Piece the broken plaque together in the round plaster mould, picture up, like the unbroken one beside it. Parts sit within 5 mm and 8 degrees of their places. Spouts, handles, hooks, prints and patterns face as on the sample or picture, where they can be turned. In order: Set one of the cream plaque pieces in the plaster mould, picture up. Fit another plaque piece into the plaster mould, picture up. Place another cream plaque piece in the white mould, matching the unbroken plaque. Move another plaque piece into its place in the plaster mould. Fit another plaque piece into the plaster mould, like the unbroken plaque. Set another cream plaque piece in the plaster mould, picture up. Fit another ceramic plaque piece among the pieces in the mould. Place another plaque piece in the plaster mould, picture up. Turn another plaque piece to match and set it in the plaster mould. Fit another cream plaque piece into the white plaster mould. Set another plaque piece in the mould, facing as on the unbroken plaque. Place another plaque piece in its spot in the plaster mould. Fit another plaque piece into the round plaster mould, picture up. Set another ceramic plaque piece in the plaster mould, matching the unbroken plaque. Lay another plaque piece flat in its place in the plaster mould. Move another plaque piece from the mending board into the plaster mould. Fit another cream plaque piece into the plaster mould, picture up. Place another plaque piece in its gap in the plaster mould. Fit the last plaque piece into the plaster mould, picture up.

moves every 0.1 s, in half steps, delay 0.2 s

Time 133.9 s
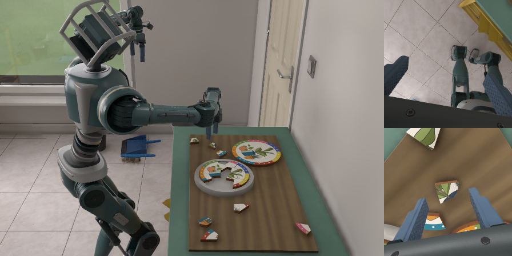C529 R527751683500600500551500586060e513687610 L436673735500600500549500413110e369646756

hold
hold
R500504500500500500495
R500510500
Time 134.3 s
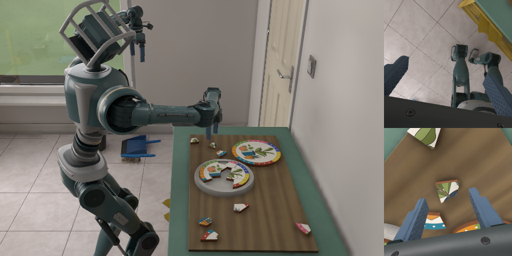C529 R527751683500600500550500586060e513687610 L436672735500600500549500413110e369646756

R502526499
R504538498
R502532499
R500522500500498500497
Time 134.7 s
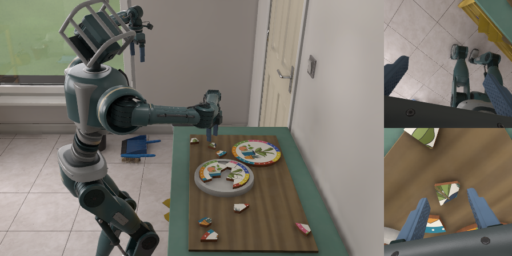C529 R527755683500600500550500586055e513688610 L436672735500600500549500413110e369646756

R500524500
R500530500500500500497
R500524500
R502514499
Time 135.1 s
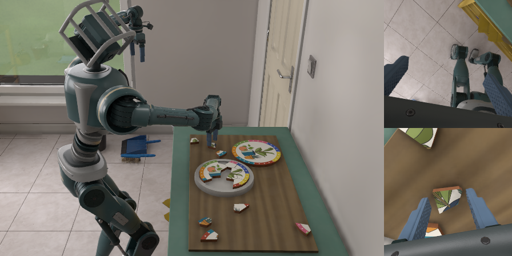C529 R527761683500600500550500587049e512691611 L436672735500600500549500413110e369646756

R500506500
hold
R500500500
R500500500500500500487
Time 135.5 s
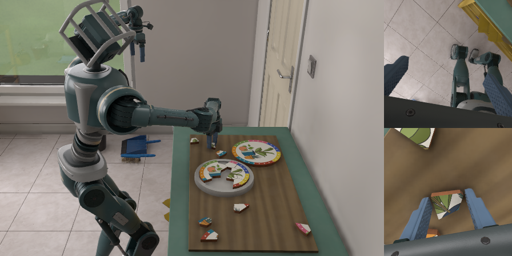C529 R527764683500600500550500587049e511693611 L436672735500600500549500413110e369646756

hold
hold
hold
hold
R500500500500500500492
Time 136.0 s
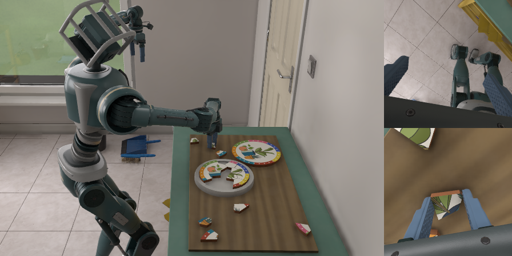C529 R527764683500600500550500587042e511693611 L436672735500600500549500413110e369646756

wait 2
R500488500
R500474500
R502452495500504500500
R502440487500514500500
R505454472500534500500
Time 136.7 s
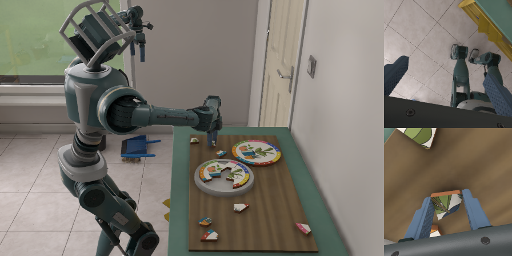C529 R527760683500600500550500586042e512692611 L436672735500600500549500413110e369646756

R507480455500556500500
R511494440501574502500
R512498430501584502500
R512500425500590500500
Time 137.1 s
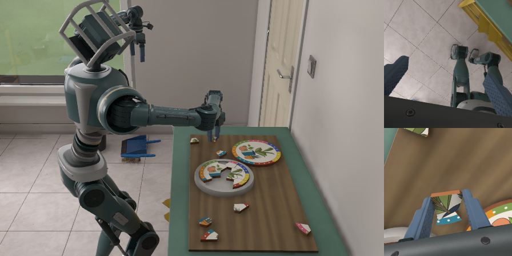C529 R529751675500600500575500566042e515688604 L436672735500600500549500413110e369646756

R512500425500590500500
R511502428500588500500
R511502428500590500500
R511500428500590500500
